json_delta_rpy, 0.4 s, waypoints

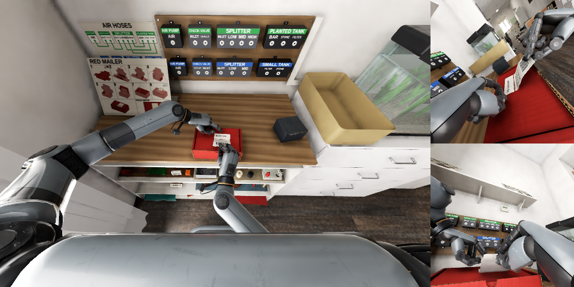R 464 -29 917, 93 20 -30, 36 -47 81, 0, tips 16 38 124, 24 48 124, 6 45 64, -14 43 57. L 574 34 869, 4 -24 -97, -21 95 -24, 0, tips 35 -78 95, 30 -111 120, 6 -40 65, -13 -38 60. Base. Head 0 55. Camera 122 0 1424, 57 0 -82, 0 -100 0

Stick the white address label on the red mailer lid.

{"right": {"position": {"x": 2.1, "y": -0.2, "z": 6.8}, "thumb": {"thumb_x": 3.1, "thumb_y": 10.2, "thumb_z": -3.1}, "index": {"index_x": 0.0, "index_y": -3.0, "index_z": -1.0}, "middle": {"middle_x": 0.0, "middle_y": 0.0, "middle_z": 1.0}, "ring": {"ring_x": 0.0, "ring_y": -1.0, "ring_z": 1.0}}, "left": {"position": {"x": -1.0, "y": 3.9, "z": -10.2}, "rotation": {"roll": 0.6, "pitch": 0.1, "yaw": 0.0}, "thumb": {"thumb_x": -0.5, "thumb_y": 0.5, "thumb_z": 0.1}, "index": {"index_x": -1.0, "index_y": 7.0, "index_z": 2.0}, "middle": {"middle_x": 0.0, "middle_y": 0.4, "middle_z": 0.4}, "ring": {"ring_x": 0.2, "ring_y": 0.0, "ring_z": 0.1}}}
